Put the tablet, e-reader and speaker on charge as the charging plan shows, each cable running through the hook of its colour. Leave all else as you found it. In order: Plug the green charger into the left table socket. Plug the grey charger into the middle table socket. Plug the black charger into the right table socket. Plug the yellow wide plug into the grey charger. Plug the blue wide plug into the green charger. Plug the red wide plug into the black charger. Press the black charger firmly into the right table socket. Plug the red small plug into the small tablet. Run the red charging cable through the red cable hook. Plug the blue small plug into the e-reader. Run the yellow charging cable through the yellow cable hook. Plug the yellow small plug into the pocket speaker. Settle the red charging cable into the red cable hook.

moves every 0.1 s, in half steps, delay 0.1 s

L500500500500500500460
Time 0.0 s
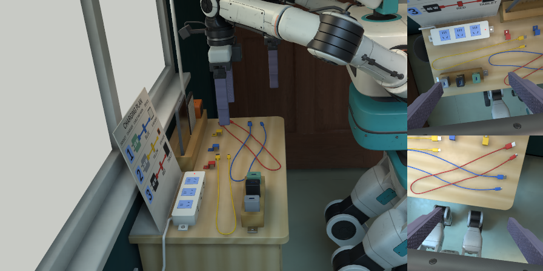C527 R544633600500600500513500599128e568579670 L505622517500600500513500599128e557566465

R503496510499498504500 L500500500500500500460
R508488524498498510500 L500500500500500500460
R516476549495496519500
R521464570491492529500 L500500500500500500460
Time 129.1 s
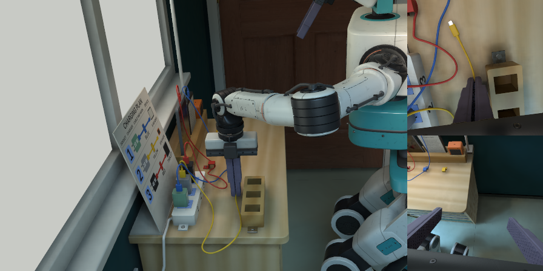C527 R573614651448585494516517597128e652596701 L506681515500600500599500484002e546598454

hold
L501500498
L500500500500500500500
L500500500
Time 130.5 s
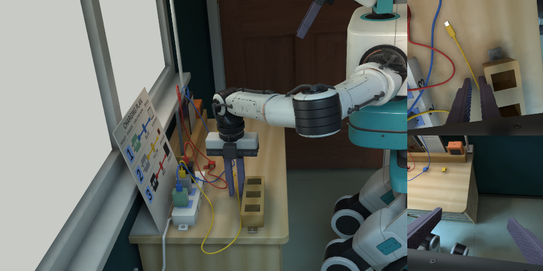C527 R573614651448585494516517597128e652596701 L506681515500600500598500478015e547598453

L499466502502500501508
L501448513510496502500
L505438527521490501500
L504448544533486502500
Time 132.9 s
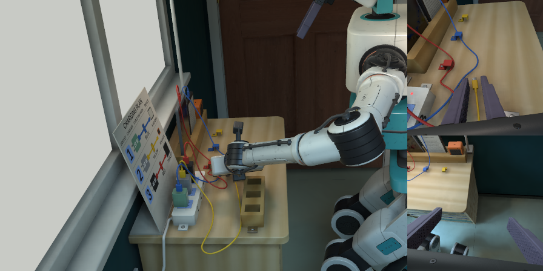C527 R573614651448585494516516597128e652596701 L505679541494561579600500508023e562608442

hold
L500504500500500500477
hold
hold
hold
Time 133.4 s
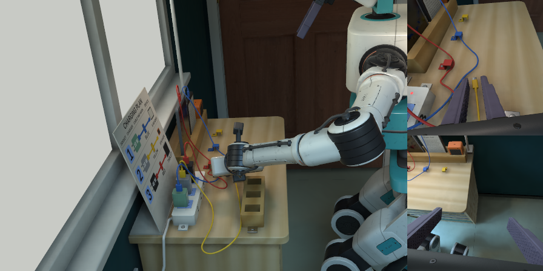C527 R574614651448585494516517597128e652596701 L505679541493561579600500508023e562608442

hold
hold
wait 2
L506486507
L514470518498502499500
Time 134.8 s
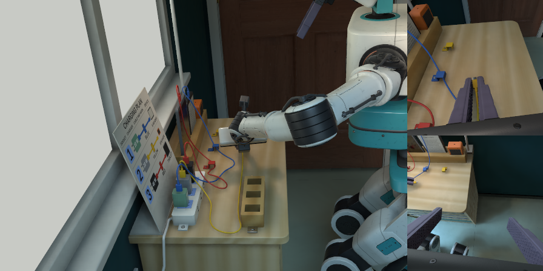C527 R573614651448585494516516597128e653596701 L513674574498562579600500502010e542603457

L467504599500488500500e434476599
L463506597500488500500e444486596
L472506590502490501500e459510581
L484506582502490501500e471534566
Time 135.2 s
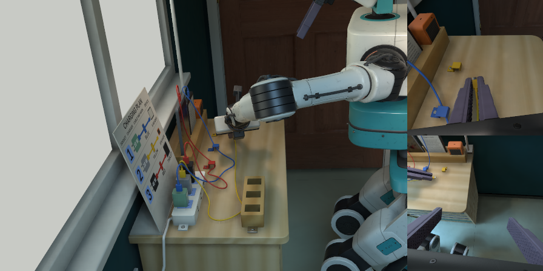C527 R573614651448585494516516597128e652596701 L508675596492562578599499511010e527599478

L486510576499488502500e478556554
L483510573499484502500
L473508554500476500500
L460508526500468500500
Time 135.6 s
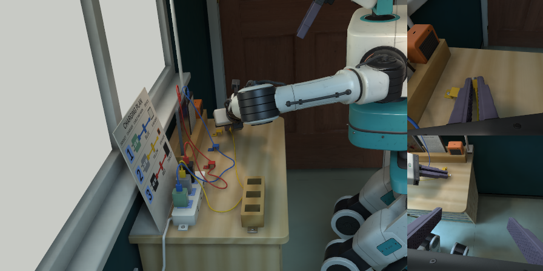C527 R573614651448585494516516597128e652597701 L506677614485562577598500519010e522608492

L457506505502466501500
L461504500501468503500
L465502497499472502500
L467502496500474500500
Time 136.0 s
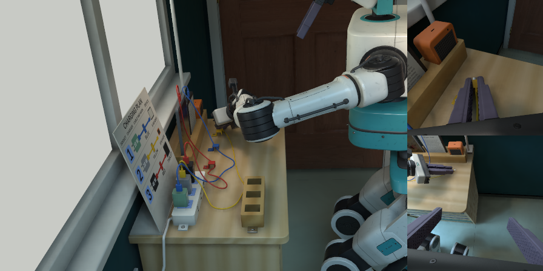C527 R573614651448585494516516597128e652597701 L497678618468562572591500541010e522620496

L474490496500478500500
L483470500500486500500
L490450505500492500500
L493434506500494500500
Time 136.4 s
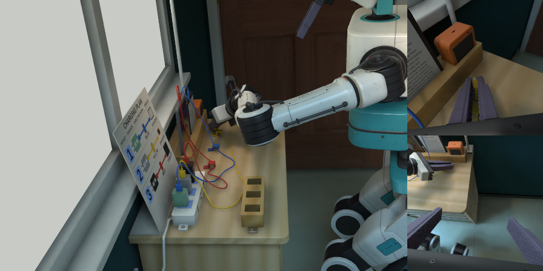C527 R573614651448585494516517597128e652597701 L492676617457562566583500555010e522622499

L497432507492502505500e491450518
L500438511479512516500e489434528
L505458510470522523500e492438533
Re503498499 L507480509462530526500e495444535
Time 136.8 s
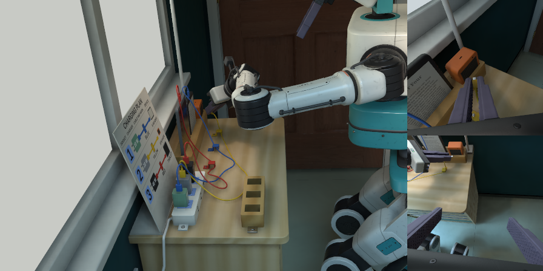C527 R573614651448585494516516597128e652596701 L491661619454564562584508554010e520612503

L508492507459534529500e498446540
L508492507459534529500e501450543
L507490509459534529500e503452542
L507492509459534529500e506454545
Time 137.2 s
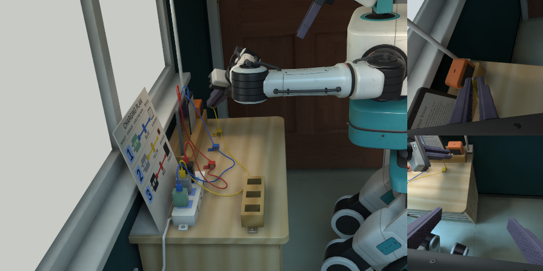C527 R573614651448585494516516597128e653596701 L493658621454571553589540525010e520600511

L508492507459534529500e509454544
L506490507459534529500
L505490508457536529500
L503490508456538526500
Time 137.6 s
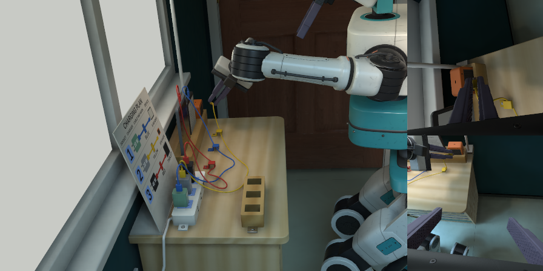C527 R573614651448585494516516597128e653596701 L494656623450575543578561486010e522590521

L502490507457538522500
L499490504456538520500
L497490503457540518500
L495492502456540515500
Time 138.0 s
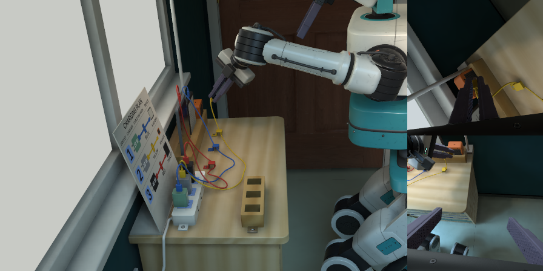C527 R573614651448585494516516597128e653596701 L494654624447578532556561444010e525584530

L494492504456540515500
L494490504456540515500
L495490502456540515500e522480538
L495490502456540515500
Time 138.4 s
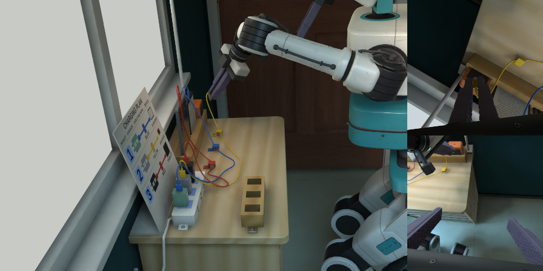C527 R573614651448585494516516597128e653596701 L493652625446581522527541413010e528580537

L492490503456538515500
L490492505458536514500
L474494505468530511500
L457500507480518507500
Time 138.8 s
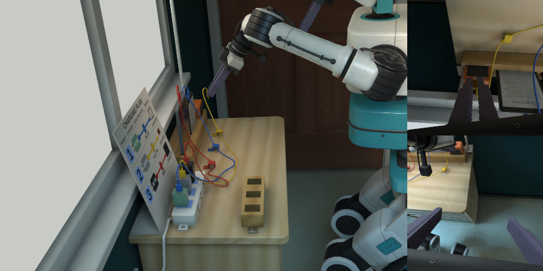C527 R573614651448585494516516597128e653596701 L491650626441580511496511401010e533578546

L450506507490510505500
L455508506
L471504504
L489502502500500500500
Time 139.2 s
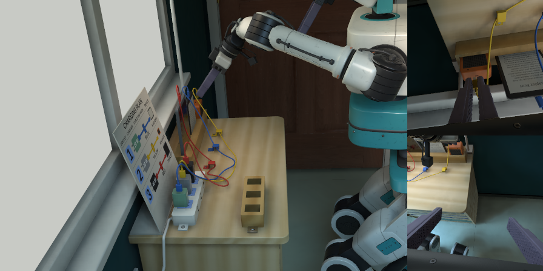C527 R573614651448585494516516597128e653596701 L482651627439579508487500401010e533582549

hold
L500500500
hold
L500504496506500483500
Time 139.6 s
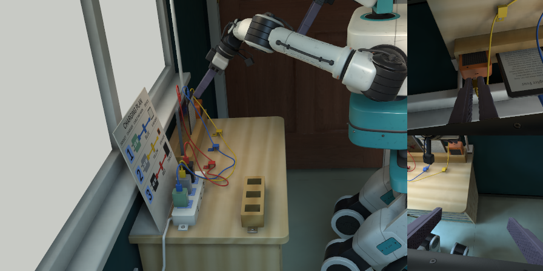C527 R573614651448585494516517597128e653596701 L480651628439579508487500401010e533583549

L503508493518500458500
L502510494520500458500
L499510497
L500508500501500496500
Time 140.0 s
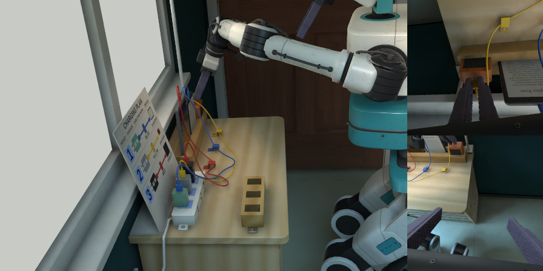C527 R573614650448585494516516597128e653596701 L480653626459590517488513402010e529586543

L500508500
L499508497
L497508497
L496510494
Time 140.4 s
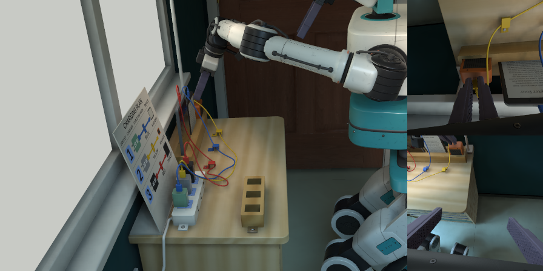C527 R574614651448585494516517597128e653596701 L480653626459590517488514402010e529587543

L495510492e501496498
L497510492493500508500
L501510496487500518500
L506512500484500526500
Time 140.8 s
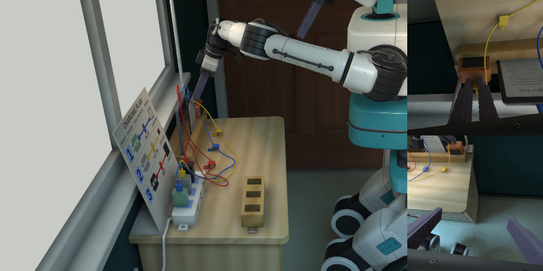C527 R574614651448585494516516597128e653596701 L479653626455588516487511401010e529586542

L506514500484500526500
L508518501486498520500
L508526501489498513500
L506534500494500504500
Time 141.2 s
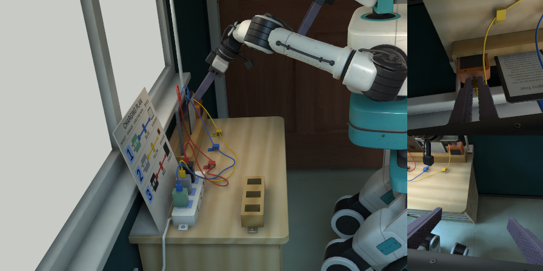C527 R574614651448585494516516597128e653596701 L480653626438578508487499401010e533583548

L507542498498500495500
L507546498
hold
L511536498495502490500
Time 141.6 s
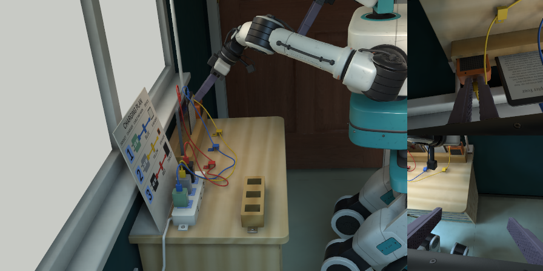C527 R574614651448585494516516597128e653596700 L480655627436577507487499401011e533584550

hold
hold
L511528498498500495500
L511520498498500499500
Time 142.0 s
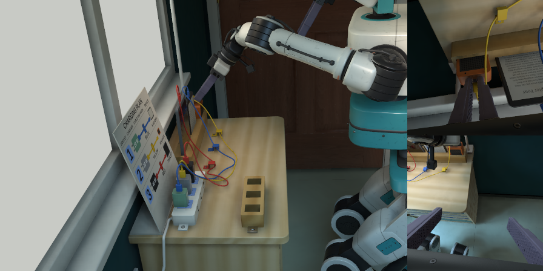C527 R574614651448585494516516597128e653596701 L480655627436577507487499401010e533585550

L511520500493500502500
L511522500487500501500
L509526499493500495500
L507528498508502486500
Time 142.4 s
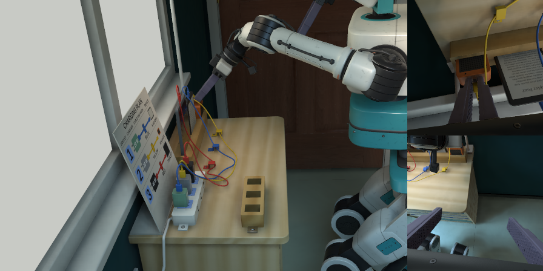C527 R574614651448585494516517597128e653596701 L480655627433574504488494401010e534585552

L509532499507502488500
L509536499494502500500e506508517
L508540501489500500500
L509542499495500490500
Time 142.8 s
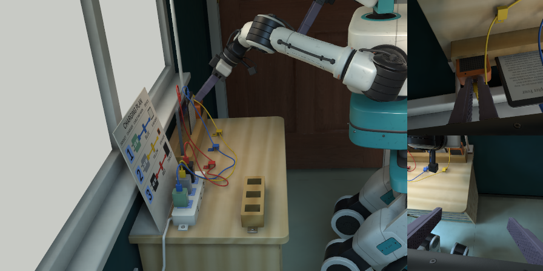C527 R574614650448585494516516597128e653596700 L480655627433574506487497401010e534584551

L509544499501502485500
hold
hold
L511524500
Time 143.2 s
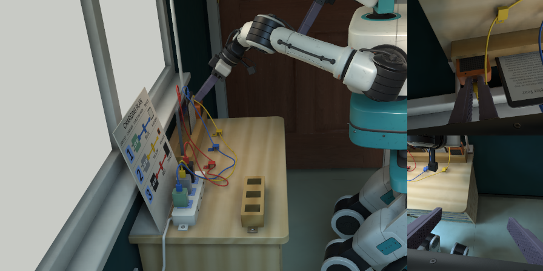C527 R574614650448585494516516597128e653596700 L480655627434575507488499401010e534584550

L513504499
L520482499500498489500
L525460501505494487500
L540464500512486479500
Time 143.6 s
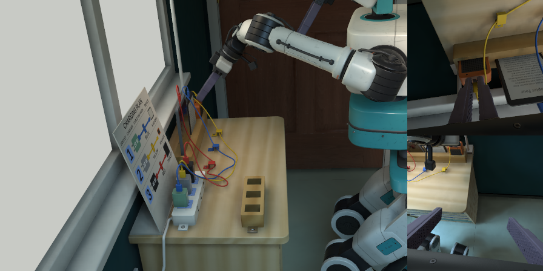C527 R573614651448585494516517597128e653596701 L483652627439579507488499401010e534583550

L559488501520478469500
L570500503525472462500e491494479
L574502502525472458500e488498474
L576506503525472458500e483506472
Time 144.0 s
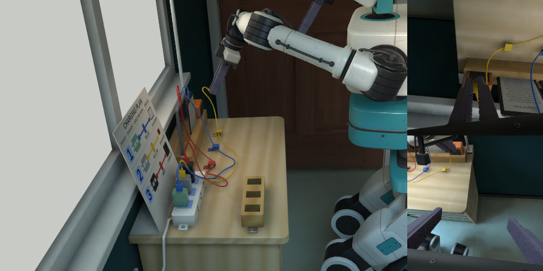C527 R573614651448585494516517597128e653596701 L496649627458590511508516402010e532580546

L575516501522470459500e481516471
L575526501518470458500e481524476
L573536500514470456500e480534480
L571542499511470455500e480542480
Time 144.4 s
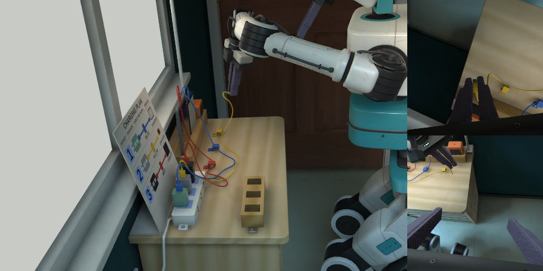C527 R573614651448585494516517597128e653596701 L513653627485597520537524410010e528583539

L571548499511470455500e481544478
L570550501511470455500e481548476
L568548500511470455500e481556471
L559546501509474460500e485554473
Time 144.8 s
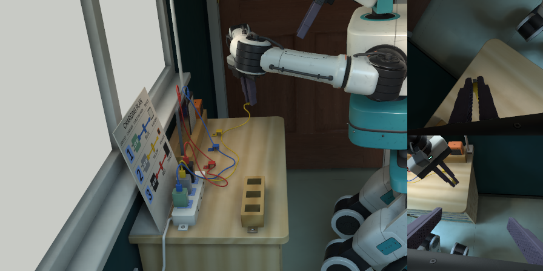C527 R573614651448585494516517597128e653596701 L529664627513595527563513424010e524592534

L547548501506480468500e490550477
L530546501503488480500e494540487
L515544499504494491500e497530492
L506540500501498496500
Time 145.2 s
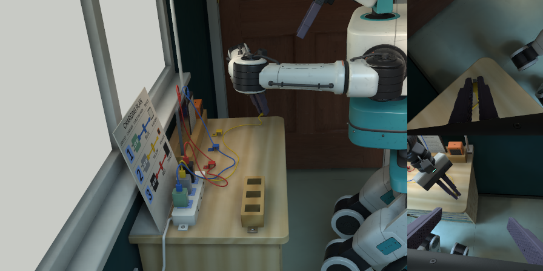C527 R573614651448585494516517597128e653596701 L538674627528590534574502433010e522603530

L502534501
L500520500
hold
hold
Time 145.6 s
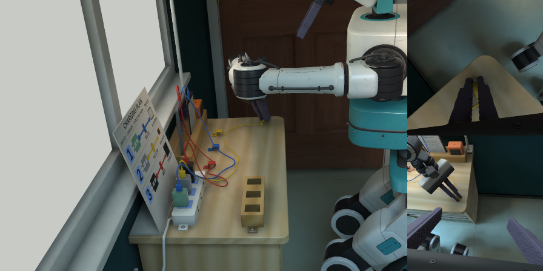C527 R573614651448585494516517597128e653596701 L538679627529589534575501434010e522607530

hold
hold
hold
L500500500500500500513
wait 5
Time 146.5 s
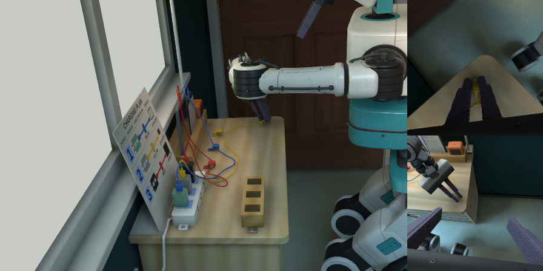C527 R573614651448585494516517597128e653596701 L538679627529590534575501433023e522607530

hold
hold
hold
hold
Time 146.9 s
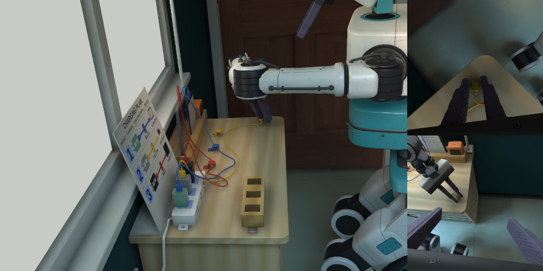C527 R573614651448585494516517597128e653596701 L538680627529589534575501433023e522607530

L500498500
L498486499503498499500
L498472499506498496500
L499470497514500486500
